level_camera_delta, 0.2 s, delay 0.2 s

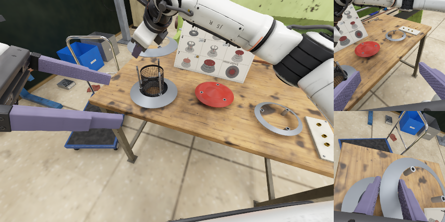R -105 235 503, -44 71 55, 48 -34 81, 38. L -113 178 189, 79 52 31, 41 -8 -91, 128. Base. Camera 476, 0 76 65, 100 0 0

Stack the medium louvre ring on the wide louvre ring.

R499500500501500499494 L499500500500500500500 B455503431
